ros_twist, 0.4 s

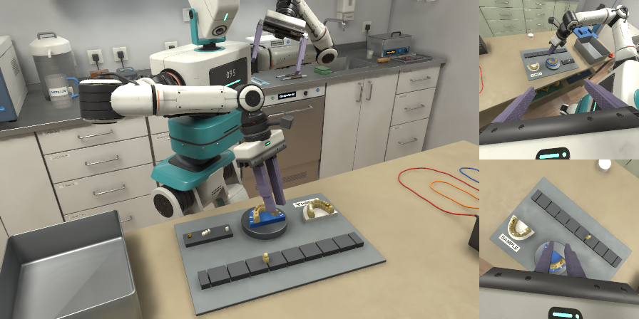R 473 -289 104, 30 -4 -95, -12 -99 1, 28. L 280 57 347, 20 -71 -68, -79 -53 31, 128. Camera 812 -907 594, -51 72 -46, 83 56 -4

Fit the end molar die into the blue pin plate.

right_twist: {linear: {x: 0.025, y: -0.063, z: 0.004}, angular: {x: 0.02, y: 0.06, z: 0.66}}
right_gripper: {position: 0.028}
left_twist: {linear: {x: 0.000, y: 0.000, z: 0.000}, angular: {x: 0.00, y: 0.00, z: 0.00}}
left_gripper: {position: 0.128}
